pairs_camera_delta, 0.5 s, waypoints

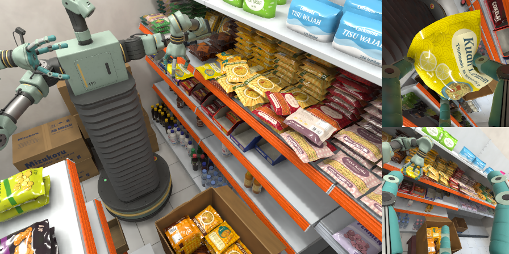R -469 -264 896, 97 -15 18, 23 62 -75, 142, tips 0 -82 147, 71 41 147, -71 41 147. L -79 -277 1230, -10 75 65, 90 -22 39, 77, tips 0 53 147, 37 -23 146, -37 -22 146. Camera 1764, -7 -74 -67

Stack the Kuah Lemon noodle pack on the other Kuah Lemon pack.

R: position x=+0 y=+0 z=+0 rotation rx=+0.1 ry=+0.0 rz=+0.0 | L: position x=+85 y=-51 z=+30 rotation rx=-7.8 ry=+13.3 rz=-11.5 grip=-4 thumb thumb_x=+0 thumb_y=-3 thumb_z=+0 index index_x=-1 index_y=+1 index_z=+0 middle middle_x=+1 middle_y=+1 middle_z=+0
